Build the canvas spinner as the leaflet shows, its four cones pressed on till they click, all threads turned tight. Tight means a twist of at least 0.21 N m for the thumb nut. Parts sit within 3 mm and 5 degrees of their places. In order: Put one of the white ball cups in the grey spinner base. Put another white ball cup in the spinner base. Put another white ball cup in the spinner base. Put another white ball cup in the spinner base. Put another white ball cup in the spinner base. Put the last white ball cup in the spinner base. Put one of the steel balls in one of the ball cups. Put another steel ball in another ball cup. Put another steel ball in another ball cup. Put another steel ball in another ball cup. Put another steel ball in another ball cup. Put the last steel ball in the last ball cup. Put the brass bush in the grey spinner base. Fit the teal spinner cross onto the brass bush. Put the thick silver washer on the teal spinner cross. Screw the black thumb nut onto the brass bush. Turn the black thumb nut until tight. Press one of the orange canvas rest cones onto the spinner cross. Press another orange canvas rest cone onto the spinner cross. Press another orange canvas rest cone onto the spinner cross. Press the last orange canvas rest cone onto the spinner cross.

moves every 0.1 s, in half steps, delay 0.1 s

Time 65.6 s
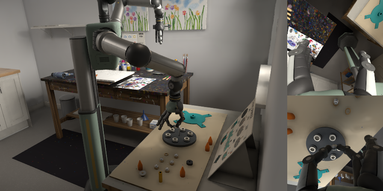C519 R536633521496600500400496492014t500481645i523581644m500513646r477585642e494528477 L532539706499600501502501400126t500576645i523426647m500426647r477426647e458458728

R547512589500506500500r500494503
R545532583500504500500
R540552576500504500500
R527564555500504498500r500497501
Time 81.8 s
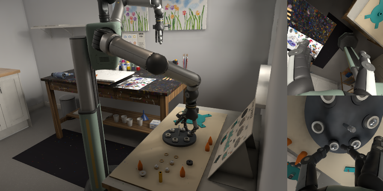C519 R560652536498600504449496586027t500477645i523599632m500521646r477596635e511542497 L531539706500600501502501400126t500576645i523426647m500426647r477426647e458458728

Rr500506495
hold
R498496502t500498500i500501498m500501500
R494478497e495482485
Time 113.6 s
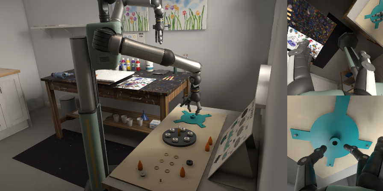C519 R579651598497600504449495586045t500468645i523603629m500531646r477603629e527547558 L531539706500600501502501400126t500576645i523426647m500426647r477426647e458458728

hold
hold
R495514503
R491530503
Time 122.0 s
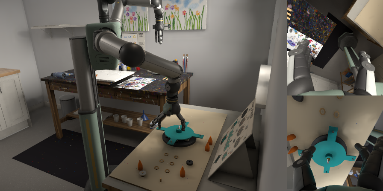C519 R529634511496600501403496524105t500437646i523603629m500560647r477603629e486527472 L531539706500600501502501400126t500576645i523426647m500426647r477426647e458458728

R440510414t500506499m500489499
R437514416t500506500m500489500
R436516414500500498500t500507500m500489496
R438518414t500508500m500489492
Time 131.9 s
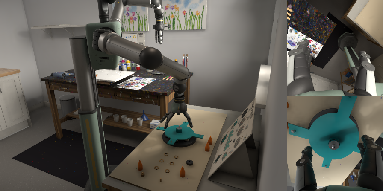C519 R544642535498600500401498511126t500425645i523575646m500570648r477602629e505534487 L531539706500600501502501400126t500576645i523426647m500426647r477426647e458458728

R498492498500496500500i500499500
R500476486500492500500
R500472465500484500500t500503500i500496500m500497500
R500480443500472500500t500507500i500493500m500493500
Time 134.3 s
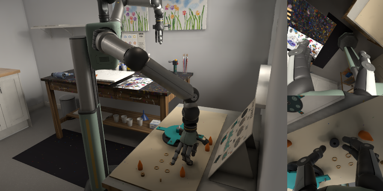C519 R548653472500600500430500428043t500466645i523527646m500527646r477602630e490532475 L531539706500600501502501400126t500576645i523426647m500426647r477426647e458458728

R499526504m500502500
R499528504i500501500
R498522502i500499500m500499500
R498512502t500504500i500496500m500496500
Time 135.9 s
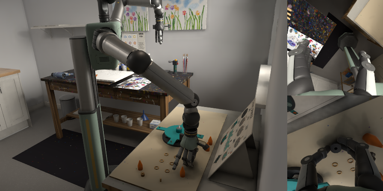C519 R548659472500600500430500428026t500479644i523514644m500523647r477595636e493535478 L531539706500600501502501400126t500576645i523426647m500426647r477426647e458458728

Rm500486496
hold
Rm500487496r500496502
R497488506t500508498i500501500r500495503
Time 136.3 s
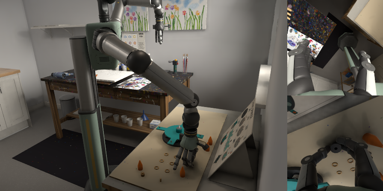C519 R548659472500600500430500428026t500480644i523512644m500523647r477589640e492535477 L531539706500600501502501400126t500576645i523426647m500426647r477426647e458458728

R496466510498498500500r500495503
R496444522500490500500t500507498r500495503
R495430542500478500500i500501501m500488497
R494430560500468500500t500507498r500498501e492466488
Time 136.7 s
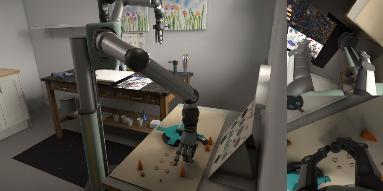C519 R548653474500600500433500426026t500479644i523512644m500523647r477584643e490531475 L531539706499600501502501400126t500576645i523426647m500426647r477426647e458458728

R495438574500464500500e501468496
R494452580500464502500t500506498i500501500
R494464584502464502500m500490497
R493470588502464502500t500505499m500491498r500499500
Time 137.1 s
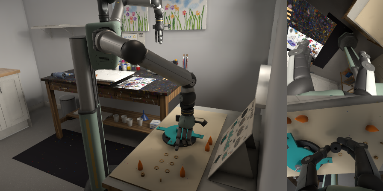C519 R547639489500600499454500411026t500479644i523513645m500523647r477582644e488524473 L531539706500600501502501400126t500576645i523426647m500426647r477426647e458458728

R495474586500464500500m500490497
R495482588500464500500r500499500
R493486586500464500500m500489497r500498501
R493490588502464502500r500497501
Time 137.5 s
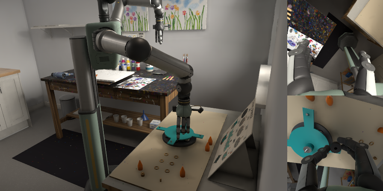C519 R546633507500600499480499402027t500478645i523514644m500523647r477580644e493522476 L531539706499600501502501400126t500576645i523426647m500426647r477426647e458458728

R493496586502464502500e536498527
R494502580500464500500e538496529
R496508572500464500500i500501501m500491498e530504526
R496514560500468500500e526512525
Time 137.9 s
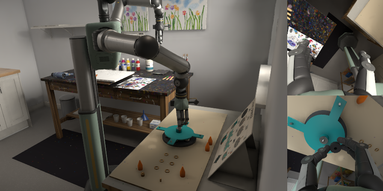C519 R545632526500600500509500400026t500478645i523514644m500522647r477577645e502521483 L531539706500600501502501400126t500576645i523426647m500426647r477426647e458458728

R495520542500476500500
R496520524502486500500t500505499m500492498
R496512510t500504499i500501500r500502499
Rm500493498r500503499
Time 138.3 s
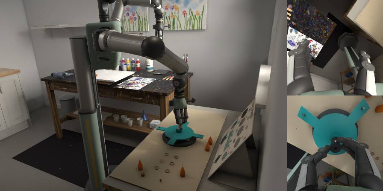C519 R545636535500600500527500404027t500478645i523515645m500522647r477577645e508523488 L531539706500600501502501400126t500576645i523426647m500426647r477426647e458458728

Rt500503499r500505498
Ri500501500r500505498
R498504502500494500500r500505498
R498508502498484500500t500504499m500492498r500503498
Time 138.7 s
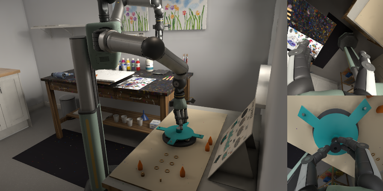C519 R544636535500600500527500404027t500478645i523516645m500522647r477582643e508523488 L531539706500600501502501400126t500576645i523426647m500426647r477426647e458458728

R498512502498478500500t500505499i500499500r500500499
R498516502500476500500t500506499m500491498r500499500
R498516502500476500500t500506498m500491497r500496502
R498514502500474500500m500492498r500496502
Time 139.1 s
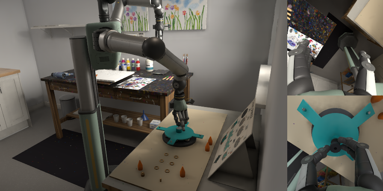C519 R544639535500600500541500409027t500478645i523516645m500522647r477583642e509524489 L531539706500600501502501400126t500576645i523426647m500426647r477426647e458458728

R498510502500474500500t500504499m500493498r500497502
R498508502500476500500t500503499i500501500r500501500
R496504501500482500500r500504498
Rr500504498
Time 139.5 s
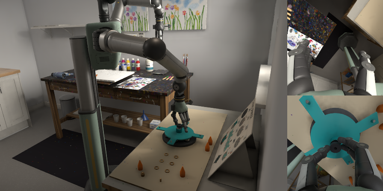C519 R545641535500600500558500418027t500478645i523515645m500522647r477581644e509525490 L531539706500600501502501400126t500576645i523426647m500426647r477426647e458458728

Rt500504499m500492498
R496502501500500500500t500506499i500499500r500501500
Rm500491498r500497501
R498502502500504500500
R500502502500512500500m500492498r500497501
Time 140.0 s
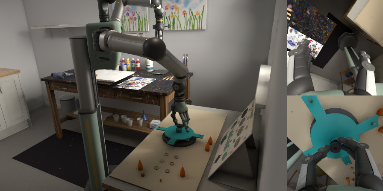C519 R545641535500600500561500421027t500478645i523516645m500522647r477584642e509524490 L531539706500600501502501400126t500576645i523426647m500426647r477426647e458458728

R500502502500538500500t500505498i500501500m500493498
R498502502500576500500t500504499r500502499
R498502502500602500500t500503499i500502501m500495499r500504498
R498502502500610500500r500506497e486516487
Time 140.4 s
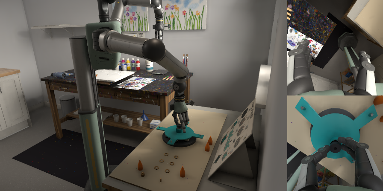C519 R545641535500600500534500406027t500478645i523516645m500522647r477581643e508526489 L531539706500600501502501400126t500576645i523426647m500426647r477426647e458458728

R498502502498612500500t500504499i500501500m500494498r500505497
R495502503498610500500m500493498
R495502503498612498500m500494499
R495502503500612498500t500505499i500499500m500493498
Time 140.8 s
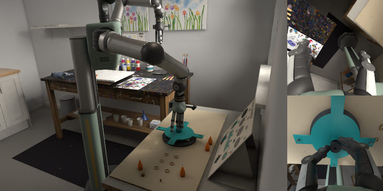C519 R545641535500600500454500411027t500477645i523517646m500522647r477587640e507530488 L531539706500600501502501400126t500576645i523426647m500426647r477426647e458458728

R495502503500608500500t500506498i500498500m500492498r500497502e488510490
R497502504500610500500r500496503
R497502504498608500500r500495503
R495502503498610500500r500496502
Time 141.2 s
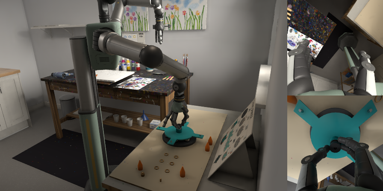C519 R545641535500600500403500475027t500478645i523516646m500522647r477586641e505533487 L531539706500600501502501400126t500576645i523426647m500426647r477426647e458458728

R497500506500608500500t500505499i500501500m500493498
R497500506500608500500r500499500
R497502506500608500500r500501499e487512492
R497502506500608500500r500502499
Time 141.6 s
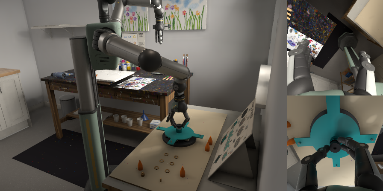C519 R545641535500600500416500555027t500477645i523516646m500521646r477581643e504537487 L531539706500600501502501400126t500576645i523426647m500426647r477426647e458458728

R497502506498610500500
R497502506498610500500t500507498r500501500
R497500506500610498500r500499501e487508492
R499502506500608498500i500499500
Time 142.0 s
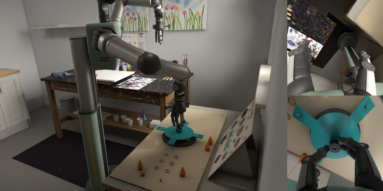C519 R545641535500600499485501599027t500476645i523516646m500521646r477584642e503540486 L531539706500600501502501400126t500576645i523426647m500426647r477426647e458458728

R499502506500608500500
R499500506500608500500
R499500506500608498500
R499502506500608498500e487508492
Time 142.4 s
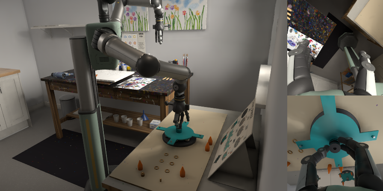C519 R545641535500600500563500578027t500477645i523516646m500521646r477582643e501542486 L531539706500600501502501400126t500576645i523426647m500426647r477426647e458458728

R499502506500610500500
R499500506498610500500
R499500506498596500500t500503499m500497499
R499502506500574498500t500499500m500499500
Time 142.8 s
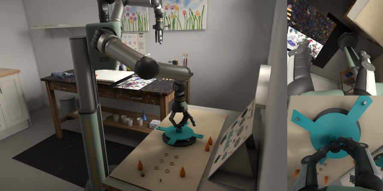C519 R545641535500600500600501506027t500477645i523515646m500521646r477582643e500545486 L531539706500600501502501400126t500576645i523426647m500426647r477426647e458458728

R499502506500544498500i500501500m500500499
R499500504500510500500t500499500m500501500
R497500504500468500500t500499500i500502500e497490493
R497500504500424500500t500498500i500502500m500501500
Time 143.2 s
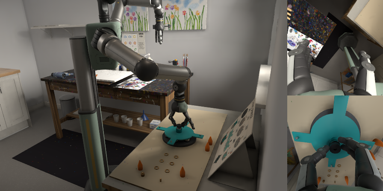C519 R545641535500600500596500472030t500475645i523516646m500523646r477582643e500546486 L531539706500600501502501400126t500576645i523426647m500426647r477426647e458458728

R500500502500400500500t500495500i500506500m500505500r500501499
R497500504500392500500i500509501r500510494
R497500504502390500500m500503500r500513492
R498500502502392502500t500499499r500515490e501482494
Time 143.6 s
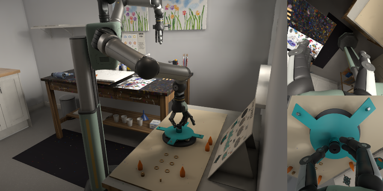C519 R545641535500600500592500540037t500472645i523521646m500526646r477584642e501544486 L531539706500600501502501400126t500576645i523426647m500426647r477426647e458458728

R498500502500390502500i500503500r500511492
R499498504500390500500i500502500r500508494
R497500504500390500500
R496500501500392500500r500502498
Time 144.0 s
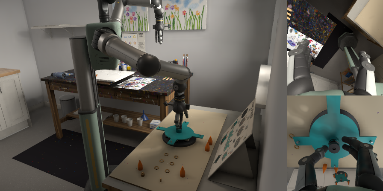C519 R545641535500600500532500595038t500471645i523526646m500527646r477600631e502541487 L531539706500600501502501400126t500576645i523426647m500426647r477426647e458458728

R496500501500392500500r500501499e499482494
R498500502502390500500
R497500504502390502500r500503497
R498502502500392500500
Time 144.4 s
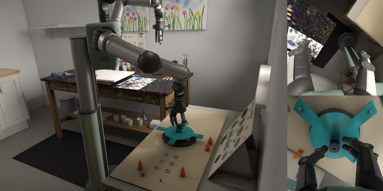C519 R545641535500600500452500588038t500471644i523527646m500527646r477601631e503538486 L531539706500600501502501400126t500576645i523426647m500426647r477426647e458458728

R498500502500390500500
R498500502500392500500e499482494
R498500502500392500500
R498500502500390500500
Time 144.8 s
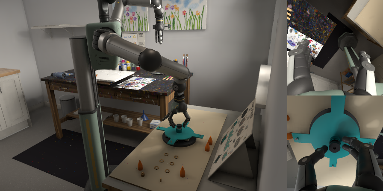C519 R545641535500600500403500524038t500471644i523527646m500527646r477601631e504535487 L531539706499600501502501400126t500576645i523426647m500426647r477426647e458458728

R498500502500392500500
R498500502500392502500
R500500502500390502500e502482498
R500500502502392500500
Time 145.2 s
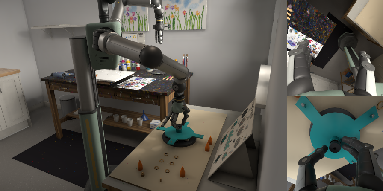C519 R545641535500600500417500444038t500471644i523527646m500527646r477601631e506532487 L531539706500600501502501400126t500576645i523426647m500426647r477426647e458458728

R500500502502392500500
R498500502500390500500
R498500502500392500500e504480501
R498500502500392500500
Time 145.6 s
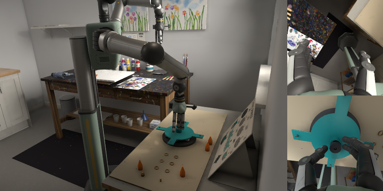C519 R545641535500600500486500401038t500471644i523527646m500527646r477601631e507529488 L531539706500600501502501400126t500576645i523426647m500426647r477426647e458458728

R499498504500406500500t500503500i500497500m500497500r500502498
R497500504500436500500t500504500i500495500m500495500
R498500502500464500500
Rt500504500i500495500m500496500
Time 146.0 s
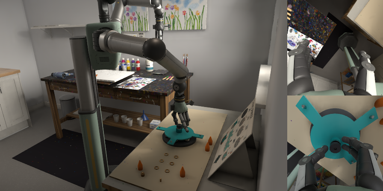C519 R545641535500600500551500414035t500473644i523525646m500525646r477600631e509525490 L531539706500600501502501400126t500576645i523426647m500426647r477426647e458458728

Rt500504500m500496500
Rt500501500
R497502504500500500500t500504499i500497499m500496499r500501499
Rt500510497i500494498m500492498r500498501
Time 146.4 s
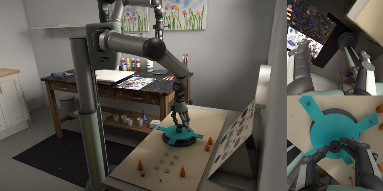C519 R545641535500600500556500417029t500475645i523520646m500522647r477600631e509525490 L531539706500600501502501400126t500576645i523426647m500426647r477426647e458458728

Rt500514495i500491497m500489496r500495504
Rr500494505
Rt500513496i500493498m500486496r500495503
R500500500i500496499r500497502
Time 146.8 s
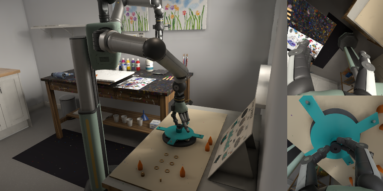C519 R545641535500600500556500417027t500478644i523512644m500522646r477593637e509525490 L531539706500600501502501400126t500576645i523426647m500426647r477426647e458458728

Rr500498502
Rr500494503
Rt500511497i500501501m500487497r500496503
Rt500509497i500502501m500489497r500499501
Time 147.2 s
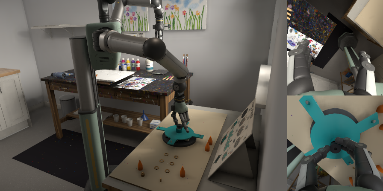C519 R545641535500600500556500417026t500478644i523509643m500522647r477587641e509525490 L531539706500600501502501400126t500576645i523426647m500426647r477426647e458458728

Rt500508498i500503501m500490497
R498502500500508500500t500507498i500503501m500491498
R498502500500522500500t500506498i500503501m500492498
R498502502498556500500
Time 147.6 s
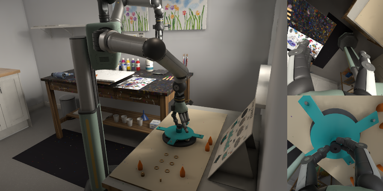C519 R545641535500600500552500415027t500477644i523512644m500522647r477587641e509525490 L531539706500600501502501400126t500576645i523426647m500426647r477426647e458458728

R498502502498590500500
R498502502500606500500t500507498m500491497
R498502502500608500500
R495502503500610500500t500508498i500499500m500490497e488514490
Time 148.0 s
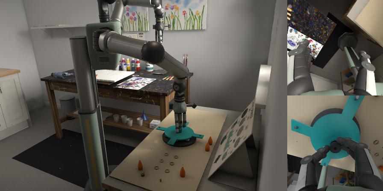C519 R545641535500600500488500401027t500477644i523513645m500522647r477587641e508528489 L531539706500600501502501400126t500576645i523426647m500426647r477426647e458458728

R495502503498610498500
R495502503498608498500t500509497m500489497
R495502503500610500500t500509498
R495502503500610500500
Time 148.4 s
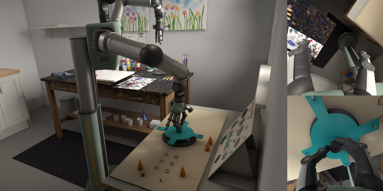C519 R545641535500600500418500443027t500478644i523512645m500522647r477587641e506531487 L531539706499600501502501400126t500576645i523426647m500426647r477426647e458458728

R497502506500610500500
R497502506500610500500t500507498i500501500m500491498e491510494
R497502506498610500500t500506498m500492498
R495502505498608500500i500502500
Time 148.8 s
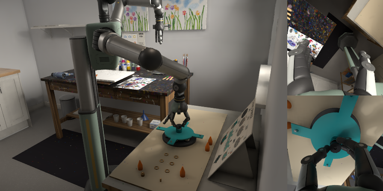C519 R545641535500600500403500522027t500478645i523513645m500522647r477587641e505535487 L531539706500600501502501400126t500576645i523426647m500426647r477426647e458458728

R495502505500608500500t500505499
R497502506500610500500
R497502506500608500500t500508498i500499500m500492498
R497502506500608498500e487510492
